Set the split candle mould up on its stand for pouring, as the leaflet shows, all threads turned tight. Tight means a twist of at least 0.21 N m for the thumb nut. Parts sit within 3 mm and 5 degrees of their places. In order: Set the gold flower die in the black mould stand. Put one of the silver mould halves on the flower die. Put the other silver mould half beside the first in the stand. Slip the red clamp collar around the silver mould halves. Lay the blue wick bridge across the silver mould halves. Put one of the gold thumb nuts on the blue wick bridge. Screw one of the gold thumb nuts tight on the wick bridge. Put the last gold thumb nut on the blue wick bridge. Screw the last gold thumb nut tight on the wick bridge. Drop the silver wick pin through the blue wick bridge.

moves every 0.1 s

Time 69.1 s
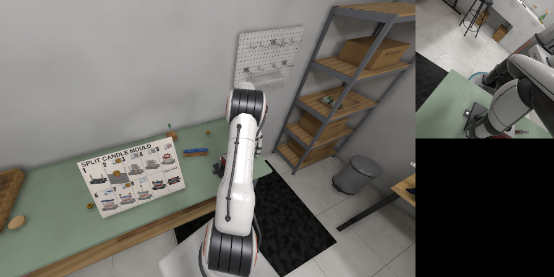C545 R560672410499600501537501407080t521498677i521636678m509562606r486557593l470555585e525565349 E464545

hold
hold
hold
Rt500499500i501501500m500500502
R500502502t500496500i504505500m499502519
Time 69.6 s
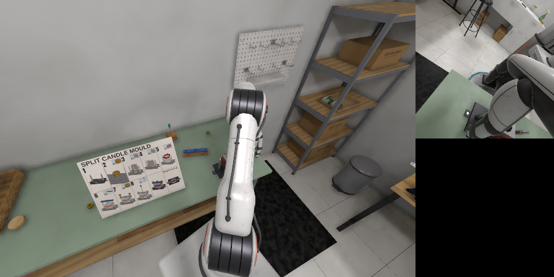C545 R560672410499600501537501407081t521497677i522636678m509561607r486557593l470555585e525565349 E464545

Rt500492500i508509500m498520549
Rt500489499i509511499m499562566
Rt500491498i508507499m501574549
Rm502560521
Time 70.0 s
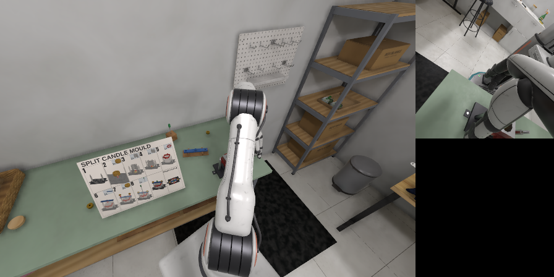C545 R560672410499600501537501407130t521486675i532648677m508626677r486557593l470555585e525565349 E464545

Rm501533503
Rm501516500
hold
hold
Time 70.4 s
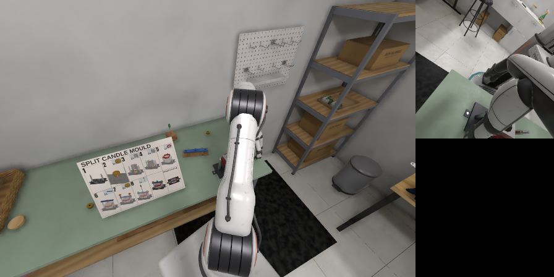C545 R560672410499600501537501407137t521484675i533648677m509649678r486557593l470555585e525565349 E464545

R491496502t500511502i500493501m500494500
R479490504500499500500t500516502i500487501m500488500
R464486506500496500500t500516501i500487500m500488500
R453487509500493500500t500511500i500489500m500488500
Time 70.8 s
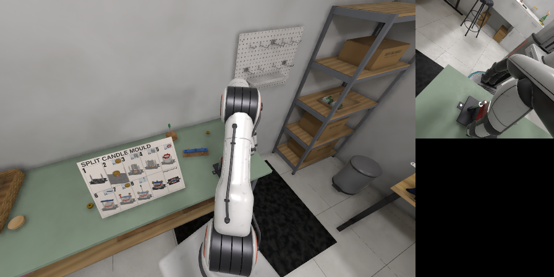C545 R548666411499600502541502409114t522501677i533634678m509637678r486557593l470555585e520562348 E464545

R446491512500490500500t500510500i500489500m500488500
R444497514500487501500t500513500i500488500m500488500
R442502517501487501500t500512500i500489500m500488500
R442507518501490501500t500510500i500489500m500488500
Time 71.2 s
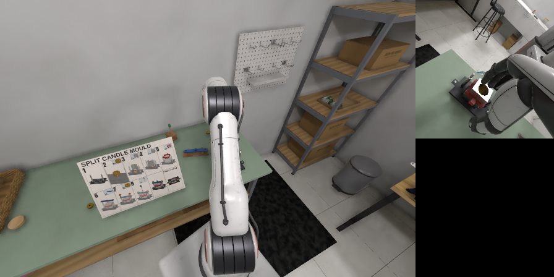C545 R524665417499600502557502418085t522515677i533620678m509622678r486557593l470555585e508562348 E464545

R444512519501497502500t500509500i500488500m500488500
R444517520501505502500t500509500i500488500m500488500
R447521521502514502500t500509500i500488500m500488500
R448524522502521502500t500509500i500488500m500488500
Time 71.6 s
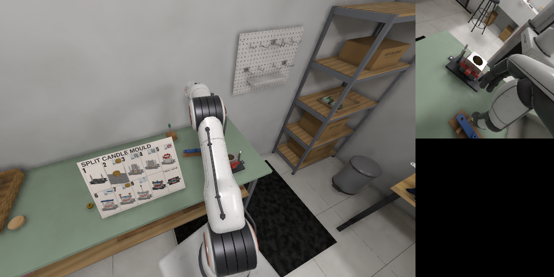C545 R499672425499600504546504411059t522526677i533605678m509606678r486557593l470555585e498574355 E464545

R450527521502524502500t500509500i500495500m500489500
R453528520502524501500t500509500i500495500m500495500
R459525517502519502500t500504500i500497500m500496500
R466521514502513502500t500499500i500499500m500499500
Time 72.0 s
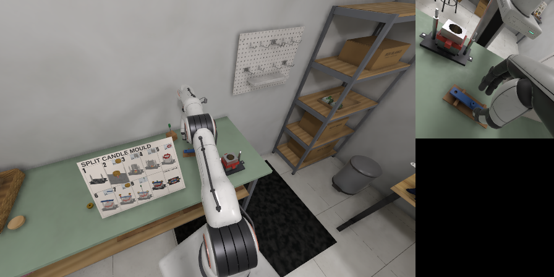C545 R480682431501600506516505401043t522534677i533598678m509598678r486557593l470555585e492597363 E464545

R477515511502507502500t500504499i500497500m500496500r500500499l500500499
R485511509501503502500t500502500i500499500m500499500r500500501l500501500
R493506508t500504499i500498499r499500500l500500499
Rt499500500i500501500m500501500r500500501l500500501
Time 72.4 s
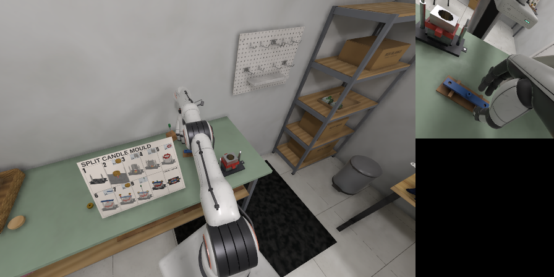C545 R474685433500600507511507401039t522537676i533596678m509596678r486557594l470556584e490606364 E464545

R500502506i500501500m500501500
Rt500499500l501500500
R501503505
R506510500500501500500
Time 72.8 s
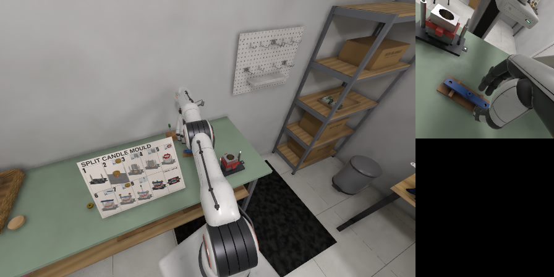C545 R475686433499600507511507401040t521536676i533597678m509597678r486557594l470555585e490605364 E464545

R510520494500502500500
R509526494
R506526496500501501500
R503523500
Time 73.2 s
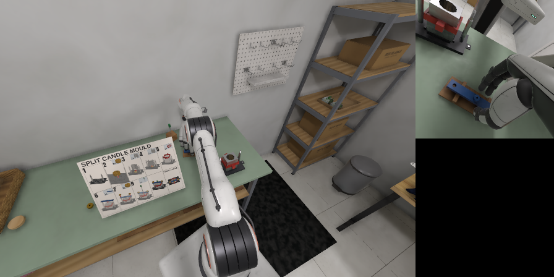C545 R478697429499600507509507401040t521536676i533597678m509597678r486557594l470555585e492600364 E464545

R501517503
R500510504500500500500
hold
hold
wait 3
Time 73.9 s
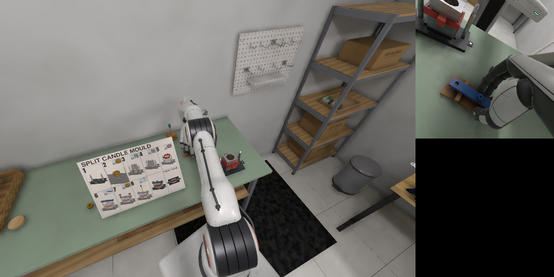C545 R478700429499600507509507401040t521536676i533597678m509597678r486557594l470555585e492602364 E464545

R499502504
hold
hold
hold
Rt500502500i500498500m500497500
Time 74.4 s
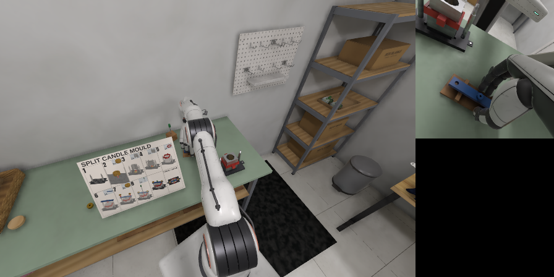C545 R478700430499600507509507401040t521536676i533597678m509597678r486557594l470555585e492602365 E464545

Rt500504500i500495500m500495500
Rm500495500
Rt500503500i500495500m500495500
Rt500503500i500495500m500495500
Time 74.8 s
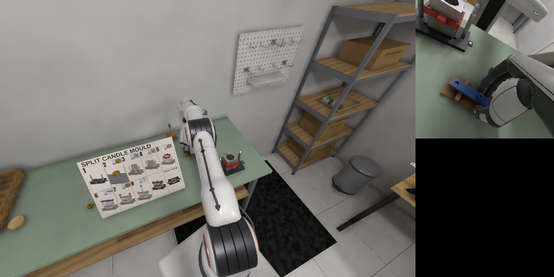C545 R478700430499600507509507401030t522540676i533592678m509591678r486557594l470555585e492602364 E464545

Rt500503500i500495500m500495500
Rt500503500i500495500m500495500
Rt500503500i500495500m500495500
Rt500503500i500495500m500495500
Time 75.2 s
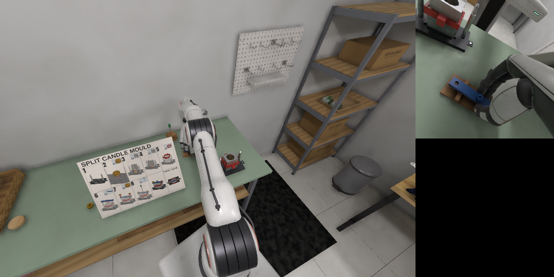C545 R478700430499600507509507401021t522543676i533586678m509585678r486557594l470555585e492602365 E464545

Rt500504500i500495500m500495500
Rt500503499i500498499m500498499
Rt500510497i499496498m500496497r500500497l500500498
Rt501517495i499493497m499493496r500500496l500500496
Rt501518494i499492497m499492496r500500496l501500496
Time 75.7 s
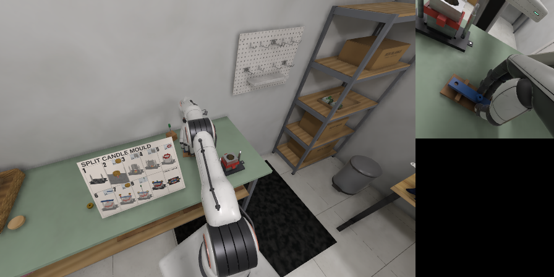C545 R478700430499600507509507401018t521545676i533584678m509583678r486557591l470556583e492602364 E464545

R500500503t502518495i499491497r500500496l501501496
R502489503500499500500m500491496r500500496l501501496
R507477501500495500500r500500496
R523468496500483500500r499501496l500501497
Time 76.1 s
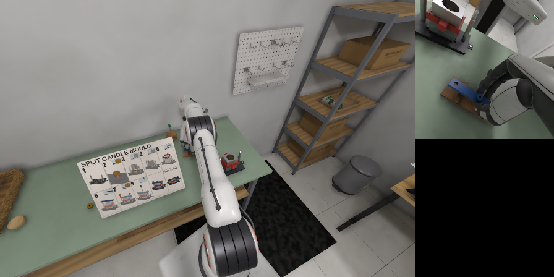C545 R479694429499600508512508401017t522545676i534584678m509583678r486557586l470557578e492597363 E464545

R540465490499473500500r499501496l500501497
R550463486499470499500
R552464484499474499500r500501497l500501497
R551466479499484498500
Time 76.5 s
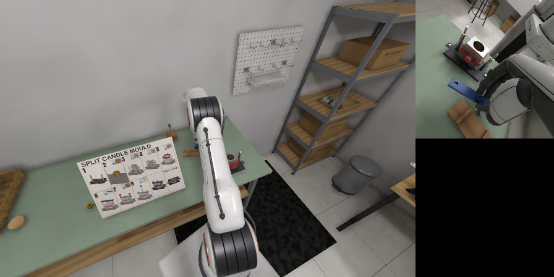C545 R499678423494600508550510414017t522545676i534584678m510583678r486558582l470558574e498571353 E464545

R551468475499495498500
R551472471499506498500r500502498l500501499
R549478468498513498500
R541493469498513498500
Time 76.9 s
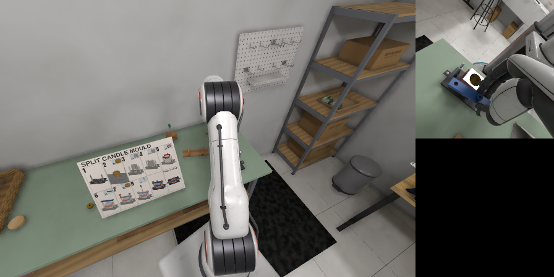C545 R520666409495599509547510412017t522545676i534584678m510583678r486560580l469559573e508555341 E464545

R532506472498511499500r499502499
R521513480
R511513489499503499500
R504509496
